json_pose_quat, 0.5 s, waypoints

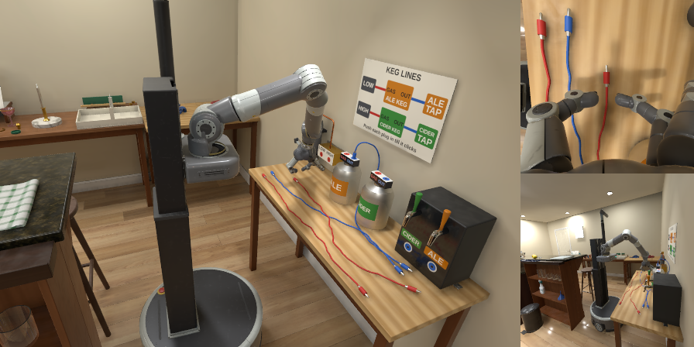R 571 258 837, 0 31 -95, 99 11 4, 25, tips 0 -26 158, 30 125 157, 0 23 160, -30 125 157. Base. Camera -102 -1112 1610, 28 84 -47, 95 -30 4
{"arm": {"position": [0.571, 0.258, 0.837], "rotation": [0.103, -0.658, -0.737, -0.116], "gripper": 0.025, "thumb": [0.000, -0.026, 0.158], "index": [0.030, 0.125, 0.157], "middle": [0.000, 0.023, 0.160], "ring": [-0.030, 0.125, 0.157]}, "base": [0.000, 0.000, 0.000]}

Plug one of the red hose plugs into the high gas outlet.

{"arm": {"position": [0.573, 0.282, 0.763], "rotation": [0.106, -0.643, -0.749, -0.116], "index": [0.030, 0.124, 0.157], "ring": [-0.030, 0.126, 0.156]}}
